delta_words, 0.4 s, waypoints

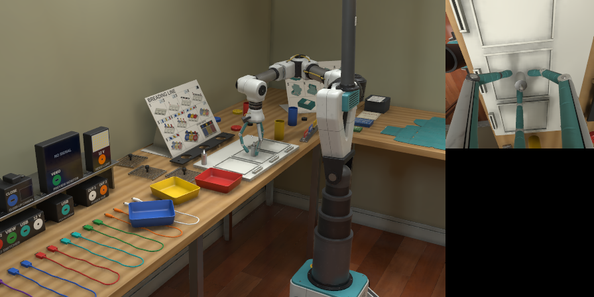R 143 900 2343, -1 100 2, -37 -2 93, 42, tips 0 -27 200, 24 14 199, -24 14 200. Base. Camera 1794, 0 35 93, 100 0 0

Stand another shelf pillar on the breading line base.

R tipnear 1 tipright 1 close 42t500528493i470482491m532482490 B500500500
